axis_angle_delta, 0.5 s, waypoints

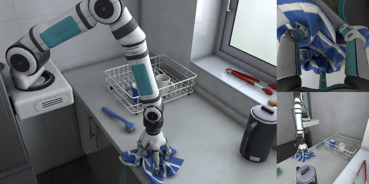R 399 -290 19, 1 0 -100, 31 95 0, 106, tips 0 -57 149, 62 -21 151, 37 52 152, -37 51 152, -48 -16 151. Camera -68 -937 882, 44 71 -56, 85 -52 0

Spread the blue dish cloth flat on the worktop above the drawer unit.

position: -1.2 0.0 -0.8; rotation: 0.17 0.14 -0.98 0.5; gripper: 13.6; thumb: 0.0 -1.8 -0.3; index: 1.2 -0.3 -0.7; middle: 0.8 0.9 -0.5; ring: -0.8 1.2 -0.7; little: -2.3 -0.8 -0.4
